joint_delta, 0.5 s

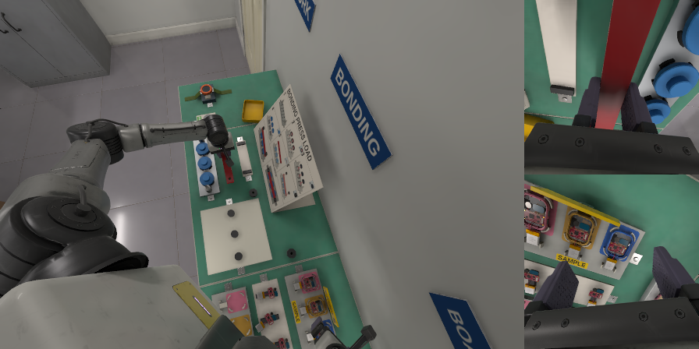R joints -44 2 3 139 0 -85 4, 160 -265 117, 18 -6 -98, -7 -100 5, 94. L joints 17 57 -46 94 55 -70 -97, 402 420 72, 0 1 -100, -82 57 0, 29. Torso joints 622. Base. Head 41 69. Camera 202 37 845, 27 24 -93, 65 -76 0

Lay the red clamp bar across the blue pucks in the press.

R501501501500500499500500 L385647517604548598513494 B500500500
